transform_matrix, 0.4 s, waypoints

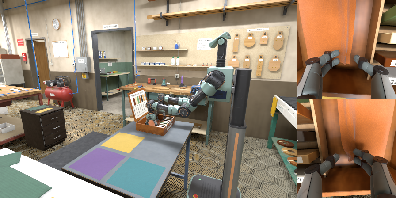R 584 -108 833, 2 11 -99, 100 -1 1, 34, tips 0 -26 146, 12 25 147, -12 25 147. L 587 108 832, 2 -11 -99, -100 1 -2, 34, tips 0 26 145, 12 -25 147, -12 -25 146. Base. Camera 18 1402 1458, 41 -88 -24, -91 -42 0
right matrix: 0.009 1.000 0.015 0.584 0.994 -0.010 0.113 -0.108 0.113 0.014 -0.993 0.833; gripper: 0.034; thumb: 0.000 -0.026 0.146; index: 0.012 0.025 0.147; middle: -0.012 0.025 0.147
left matrix: -0.008 -1.000 0.017 0.587 -0.994 0.006 -0.112 0.108 0.111 -0.017 -0.994 0.832; gripper: 0.034; thumb: 0.000 0.026 0.145; index: 0.012 -0.025 0.147; middle: -0.012 -0.025 0.146
base: 0.000 0.000 0.000

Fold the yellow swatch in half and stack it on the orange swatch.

right matrix: 0.009 1.000 0.015 0.584 0.994 -0.010 0.113 -0.108 0.113 0.014 -0.994 0.861
left matrix: -0.008 -1.000 0.015 0.586 -0.994 0.007 -0.111 0.108 0.111 -0.016 -0.994 0.860
